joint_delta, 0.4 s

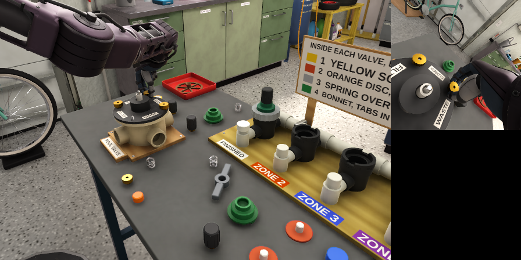R joints 43 44 -52 73 93 -63 -66, 506 -199 116, 0 0 -100, 24 97 0, 18, tips 11 22 105, 20 53 105, 5 53 105, -8 36 47, -18 35 42. Torso joints 820. Base. Camera -13 -812 471, 65 55 -53, 62 -78 -5

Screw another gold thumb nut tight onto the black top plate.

R500498499502498502503520t501490499i500511500m500511500r500499503l500498503 B500500500
